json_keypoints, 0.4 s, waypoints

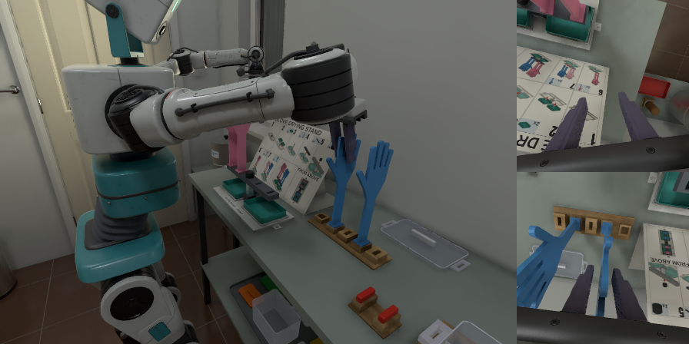R 549 -280 256, 34 0 -94, 1 100 0, 32. L 564 240 259, 0 0 -100, -37 93 0, 54. Base. Camera -17 -749 497, 48 79 -39, 86 -51 2
{"right": {"points": [508.9, -279.3, 368.9, 549.2, -305.7, 256.0, 549.8, -253.9, 255.9]}, "left": {"points": [563.5, 239.2, 379.1, 550.3, 274.0, 259.2, 577.4, 205.3, 259.0]}, "base": [0.0, 0.0, 0.000]}

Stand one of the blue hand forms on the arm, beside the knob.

{"right": {"points": [519.4, -278.8, 337.7, 560.2, -305.4, 225.0, 560.8, -253.5, 225.0]}}
